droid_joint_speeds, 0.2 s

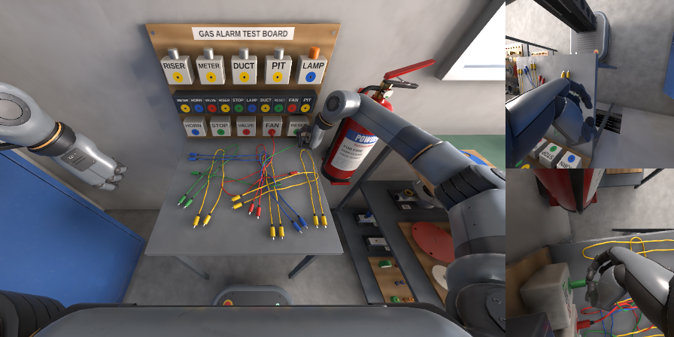R joints 54 57 -47 73 -92 74 -24, 669 -185 832, 56 63 -53, -43 -32 -84, 0, tips 15 40 108, 25 54 109, 6 45 66, -13 42 59. L joints 89 126 -90 125 -69 70 57, 406 371 945, 62 31 -72, 44 63 64, 6, tips 17 -30 107, 25 -62 109, 6 -44 75, -13 -40 67. Torso joints 530. Base. Head 0 50. Camera 126 0 1281, 65 0 -76, 0 -100 0

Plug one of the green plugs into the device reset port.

[0.05, -0.05, -0.01, -0.12, 0.00, 0.02, -0.06, 1.00, 0.000, 0.000, 0.000, 0.000, 0.000, 0.000, 0.000, 0.000, 0.000, 0.000, 0.000, 0.000, 0.00, 0.00, 0.00, 0.00, 0.00, 0.00, 0.00, 0.93, 0.000, 0.000, 0.000, 0.000, 0.000, 0.000, 0.000, 0.000, 0.000, 0.000, 0.000, 0.000, 0.000, 0.000, 0.000, 0.00, 0.00, 0.00]
